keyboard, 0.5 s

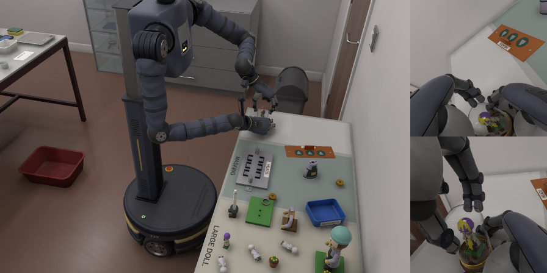R 262 970 1352, 19 64 75, 98 -6 -20, 49, tips 15 12 124, 24 75 125, 7 77 125, -10 43 56, -22 42 51. L 261 893 1351, 0 100 0, -98 0 19, 50, tips 17 -13 125, 24 -78 126, 7 -78 126, -10 -43 56, -22 -42 51. Base. Camera 986, 0 61 79, 100 0 0

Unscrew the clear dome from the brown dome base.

R> x15 thumb 1 -2 0 index -1 1 -1 middle 0 1 0 L> a1 f1 e55 z12 thumb -1 3 -1 index 0 -6 -1 middle 0 -5 -1 ring 0 2 6 little -1 0 5
